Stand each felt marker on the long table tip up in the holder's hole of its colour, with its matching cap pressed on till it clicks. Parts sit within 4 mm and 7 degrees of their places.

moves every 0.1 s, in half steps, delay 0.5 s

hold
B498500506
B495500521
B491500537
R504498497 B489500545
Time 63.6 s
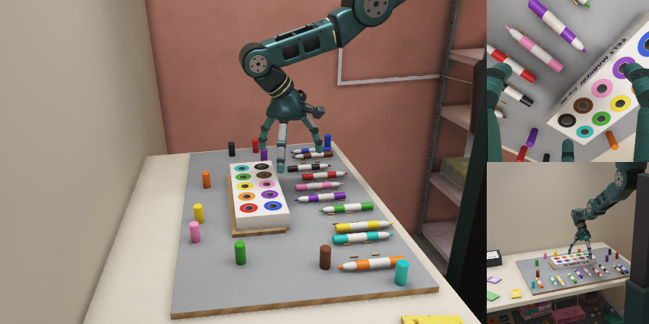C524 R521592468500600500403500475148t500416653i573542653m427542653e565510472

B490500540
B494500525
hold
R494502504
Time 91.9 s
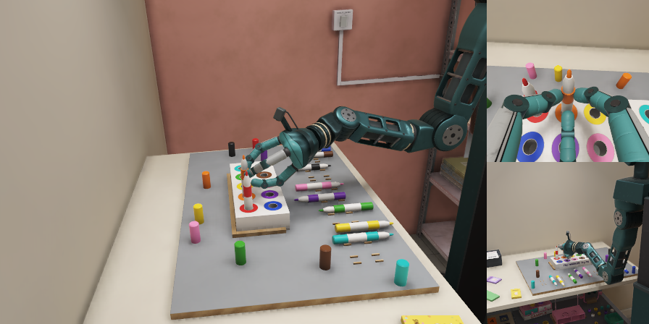C524 R499595445411546493514540590023t500483652i515509654m479512653e617585476

R523490502i504502500m501499500
R537486502502498501500m503498500
R561488489511490496500i500500499m504498500
R586494476523480489500
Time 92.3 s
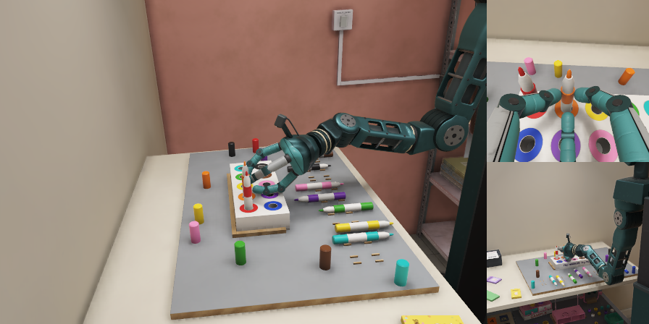C524 R500597445411546493514540590029t500480652i517510653m475514653e618585476

R605506465536470484500
R613518456548462478500
R617520449551458475500
R616520446552456474500
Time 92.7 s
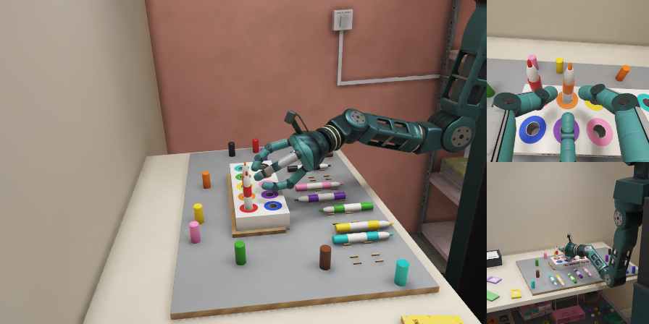C524 R509595444412547492511537592033t500476652i521512653m477513653e625587477

R617522444551456475500
R613522447551458475500
R596520461543464478500
R569516475531474481500
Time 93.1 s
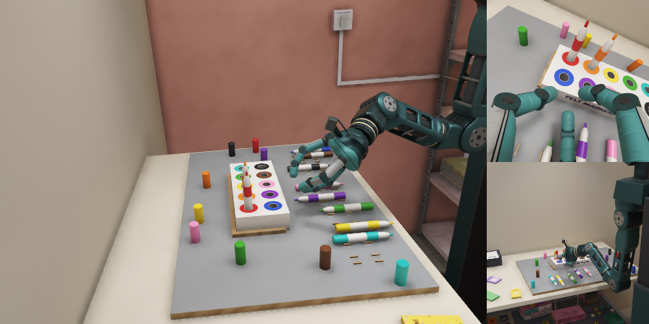C524 R533598435423563488489506599032t500476652i521512652m479512653e634588478

R539512487517486488500
hold
hold
hold
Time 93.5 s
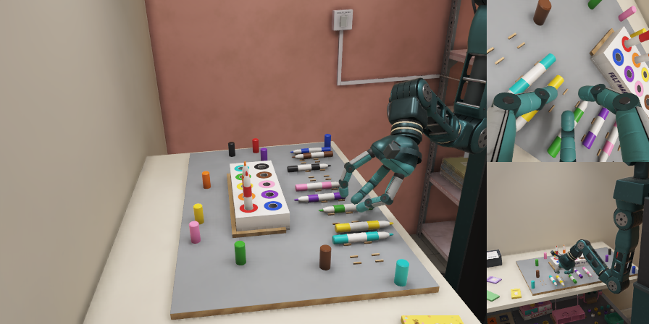C524 R557603425438578493458475587032t500476652i521512652m479512653e633588475

R500512500
R500526500
R500532500
R500532500
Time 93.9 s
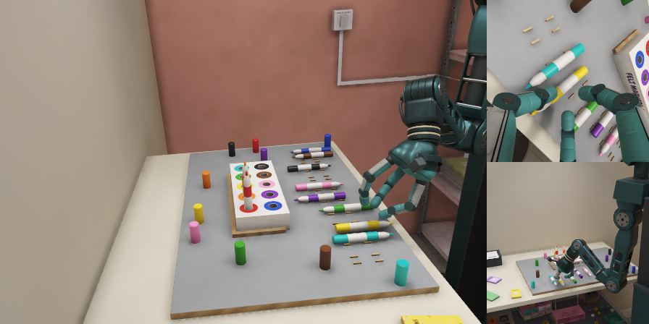C524 R563604423443582495452471583032t500476652i521512652m479512653e632588474

R500524500
R500516500
hold
hold
